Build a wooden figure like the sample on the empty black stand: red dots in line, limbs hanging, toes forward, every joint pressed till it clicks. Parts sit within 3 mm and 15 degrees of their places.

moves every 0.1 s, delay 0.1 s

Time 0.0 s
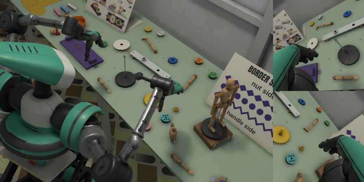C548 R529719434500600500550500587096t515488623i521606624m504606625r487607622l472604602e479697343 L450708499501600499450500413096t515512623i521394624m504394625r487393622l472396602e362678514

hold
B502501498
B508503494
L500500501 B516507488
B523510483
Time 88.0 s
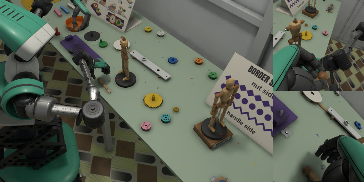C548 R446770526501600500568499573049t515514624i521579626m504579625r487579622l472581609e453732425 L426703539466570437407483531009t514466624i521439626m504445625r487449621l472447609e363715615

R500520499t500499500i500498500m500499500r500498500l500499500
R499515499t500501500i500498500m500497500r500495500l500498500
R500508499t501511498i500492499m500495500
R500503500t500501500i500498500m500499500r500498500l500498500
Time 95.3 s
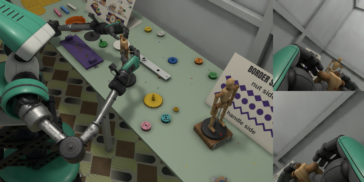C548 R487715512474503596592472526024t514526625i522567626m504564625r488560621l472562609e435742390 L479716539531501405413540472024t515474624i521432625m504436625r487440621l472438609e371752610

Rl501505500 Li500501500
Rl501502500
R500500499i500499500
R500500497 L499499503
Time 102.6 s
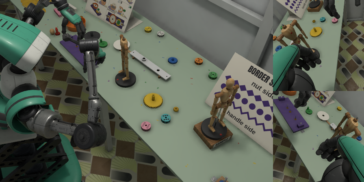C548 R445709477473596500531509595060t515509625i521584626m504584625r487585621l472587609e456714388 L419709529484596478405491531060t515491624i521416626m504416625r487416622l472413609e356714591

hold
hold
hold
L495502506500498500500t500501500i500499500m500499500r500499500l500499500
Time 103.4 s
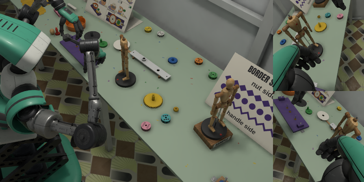C548 R445709477473596500531509595060t515509625i521584626m504584625r487585621l472587609e456714388 L414713537487596477403492523063t515492624i521414626m504414625r487414622l472411609e348717592

L465520550501483500500
L464521551502482500500
L465521552502481500500
L467521553502479500500e438504468
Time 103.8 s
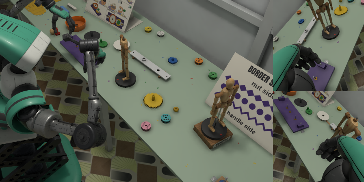C548 R445709478473596500531509595060t515509625i521584626m504584625r487585621l472587609e456714388 L400721558493597476400492497063t515493624i521414626m504414625r487414622l472411609e317722589

L468521554502478500500
L471521555503476500500
L473522556503474501500
L477522557504471501500
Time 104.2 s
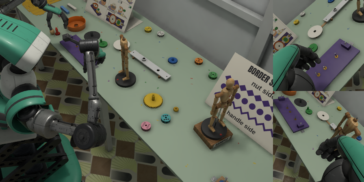C548 R445709478473596500531509595060t515509625i521584626m504584625r487585621l472587609e456714388 L388731582501598478407493464064t515493624i521414626m504414625r487414622l472411609e294723575

L480521558504469502500e486497484
L482522558505466503500e493495491
L482524557505464504500e497492495
L479525554505463504500e499490497
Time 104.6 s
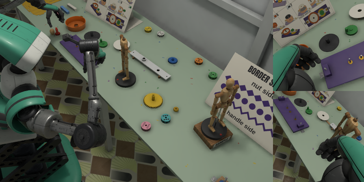C548 R445709478473596500531509595060t515509625i521584626m504584625r487585621l472587609e456714388 L379740607507599486434494425064t515493624i521414626m504414625r487414622l472411609e286721567

L475528550505463505500e501490500
L469529545505464506500e501490500
L465531538504467506500e501492500
L467532529503473506500
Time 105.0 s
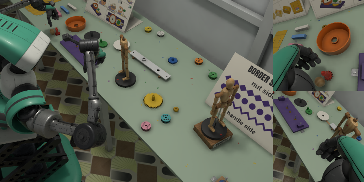C548 R445709478473596500531509595060t515509625i521584626m504584625r487585621l472587609e456714388 L367752628504600495480496402064t515493624i521414626m504414625r487414622l472411609e286717566

L473531520502480505500
L483526511502487503500
L492519505501493502500
L498511502
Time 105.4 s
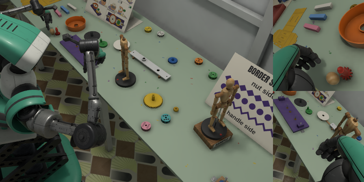C548 R445709478473596500531509595060t515509625i521584626m504584625r487585621l472587609e456714388 L357763635500600499506499400064t515493624i521414626m504414625r487414622l472411609e286715566

L500505500
hold
hold
hold
L502500500501501500500t500494500i500505500m500506500r500505500l500506500
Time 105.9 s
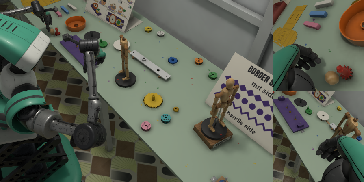C548 R445709477473596500531509595060t515509625i521584626m504584625r487585621l472587609e456714388 L357766636499600499508499400064t515493624i521414626m504414625r487414622l472411609e287715566

L504502501t500490500i500510500m500510500
L506507501501502500500t500494500i500502500m500501500r500505500l500505500
L506512500501502500500t500499500i500501500m500501500r500502500l500501500
L503516500t500497500i500503500m500504500r500505500l500504500
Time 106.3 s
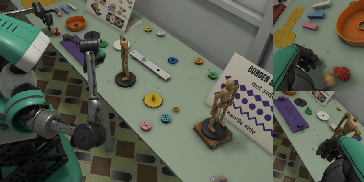C548 R445709478473596500531509595060t515509625i521584626m504584625r487585621l472587609e456714388 L359768636499600500505500400051t515485624i521419626m504419625r487419622l472418609e287715567

L501517500t500493499i500506499m500504499l500504500
L500512500501500500500t500499500i500502500m500501500r500502500l500502500
L500506500t500497500i500503500m500502500r500501500l500501500
Lt501489498i500507499m500504499
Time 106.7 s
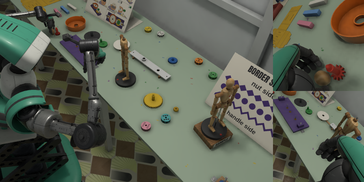C548 R445709478473596500531509595060t515509625i521584626m504584625r487585621l472587609e456714388 L359774636499600501505501400044t515482624i521424625m504423625r487423622l472421609e288715568

Lt500498500i500502500m500501500
Lt500504500i500497500
hold
Li500498500
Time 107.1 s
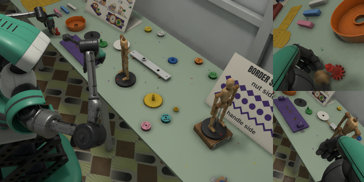C548 R445709478473596500531509595060t515509625i521584626m504584625r487585621l472587609e456714388 L359774636499600501505501400041t515481624i521425625m504424625r487423622l472421609e288715568

Lt500496500i500505500m500504500r500505500l500505500
Lt500496500i500505500m500505500
Lt500496500i500505500m500505500r500505500l500505500
Lt500497500i500505500m500505500r500505500l500505500
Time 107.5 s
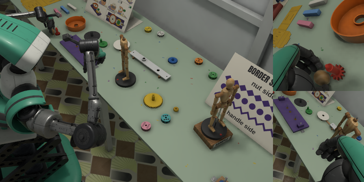C548 R445709478473596500531509595060t515509625i521584626m504584625r487585621l472587609e456714388 L359774636499600501505501400035t515478624i521429625m504428625r487428622l472426609e288715568

L500499500499500500500m500505500r500505500l500505500
Lt500497500i500505500m500505500r500505500l500505500
Lt500497500i500505500m500505500r500505500l500505500
Lt500497500i500505500m500505500r500505500l500505500
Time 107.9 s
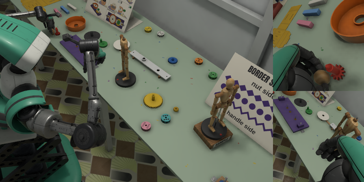C548 R445709478473596500531509595060t515509625i521584626m504584625r487585621l472587609e456714388 L359774636499600500505500400027t515476624i521434625m504434625r487434622l472432609e288715568

Li500501500m500500499r500505500l500505500
Lt501487497i500505498m500501499
Lt502478494i500509497m500503498
L500499499t502477493i499512496m500506498
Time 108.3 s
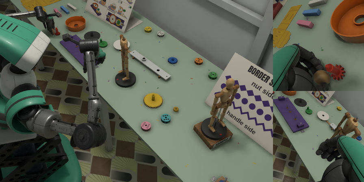C548 R445709478473596500531509595060t515509625i521584626m504584625r487585621l472587609e456714388 L359774636499600500505500400024t515474624i521435625m504435625r487439622l472438609e288715568

L500496499t502478493i499514496m501508498
L500489500i499515495r500502500l500501500
L500481500e498503498
L499470500m500508497
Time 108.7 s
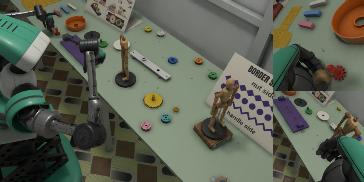C548 R445709478473596500531509595060t515509625i521584626m504584625r487585621l472587609e456714388 L360771636499600500505500400022t515472624i521435625m504435625r487441622l472438609e288715568

L501462499500502500500
L504458496500505500500
L509461490500509500500
L519469482500516499500
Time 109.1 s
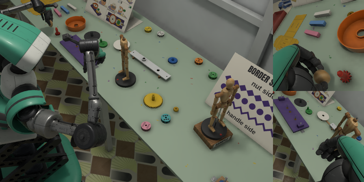C548 R445709478473596500531509595060t515509625i521584626m504584625r487585621l472587609e456714388 L361755635499600501500501400022t515472624i521435625m504435625r487442622l472439609e287715567

L530477473500524499500
L539481465500529500500e503507506
L544481461500531500500e507508511
L547479460500531499500e514508517
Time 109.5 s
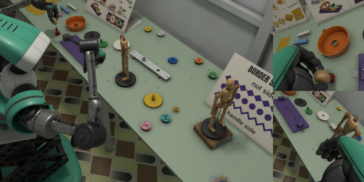C548 R445709477473596500531509595060t515509625i521584626m504584625r487585621l472587609e456714388 L374745622499600501465500406022t515472624i521435625m504435625r487442622l472439609e288717568

L547476461500529499500
L547472463499526499500
L547471463499523500500
L547471463499520500500
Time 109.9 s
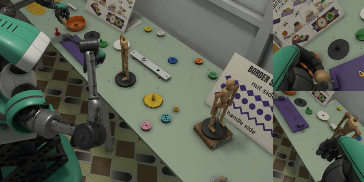C548 R445709477473596500531509595060t515509625i521584626m504584625r487585621l472587609e456714388 L393735605500600501430500428022t515472624i521435625m504435625r487442622l472439609e297719577

L547471463500517500500
L546472462500514500500
L546473461499511500500e572504521
L547474460499510500500
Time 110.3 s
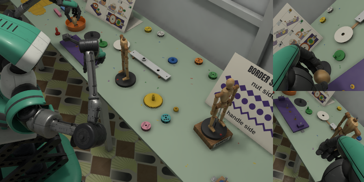C548 R445709478473596500531509595060t515509625i521584626m504584625r487585621l472587609e456714388 L413723589500600501415500447022t515472624i521435625m504435625r487442622l472439609e322724590

L547475459500509500500
L546477459501508500500e563484497
L546477459501507500500e552473491
L546477459500506500500e547470486
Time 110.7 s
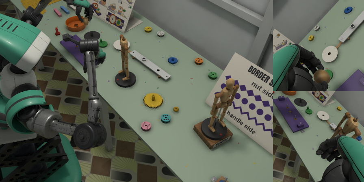C548 R445709478473596500531509595060t515509625i521584626m504584625r487585621l472587609e456714388 L433713572499600500409499458022t515472624i521435625m504435625r487442622l472439609e352720592

L545478458500505499500e547472481
L545479458500505499500e542472478
L546480459500505499500e540472472
L546479459500505499500e539474468
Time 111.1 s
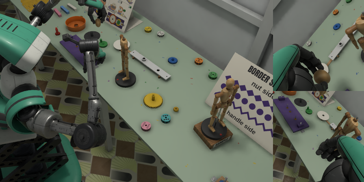C548 R445709477473596500531509595060t515509625i521584626m504584625r487585621l472587609e456714388 L452703555499600500406499465022t515472624i521435625m504435625r487442622l472439609e372707584

L546480459500504499500e539477463
L546480459500504499500
L544480460500504498500
L539487465500503498500
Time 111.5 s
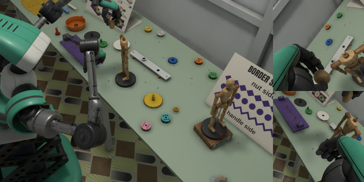C548 R445709478473596500531509595060t515509625i521584626m504584625r487585621l472587609e456714388 L474693535498600500404499472022t515472624i521435625m504435625r487442622l472439609e393694562

L531493473500502499500
L521502483500502499500
L512509491
L505512498
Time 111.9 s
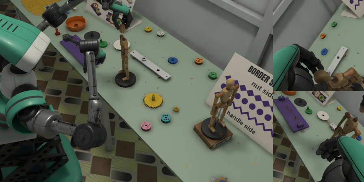C548 R445709477473596500531509595060t515509625i521584626m504584625r487585621l472587609e456714388 L484694526499600500403499475022t515472624i521435625m504435625r487442622l472439609e399693551

L501510500
hold
L500502500
L500500500
